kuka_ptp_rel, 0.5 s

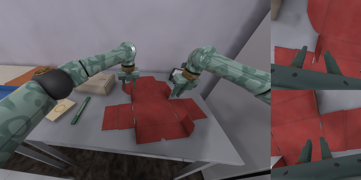R joints 98 46 -74 95 127 -112 78, 571 -219 108, 6 17 -98, 13 -98 -16, 22. L joints 106 4 -84 54 121 -113 94, 649 36 102, 7 1 -100, 13 -99 0, 46. Torso joints 201. Base. Head 0 40. Camera 215 0 443, 76 0 -65, 0 -100 0

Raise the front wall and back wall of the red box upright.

R: PTP_REL {A1 3.54, A2 14.97, A3 -2.40, A4 29.28, A5 -1.10, A6 -0.28, A7 14.96}
R: GRIP(43.6)
L: PTP_REL {A1 0.01, A2 -0.12, A3 0.03, A4 -0.34, A5 0.00, A6 -0.02, A7 -0.21}
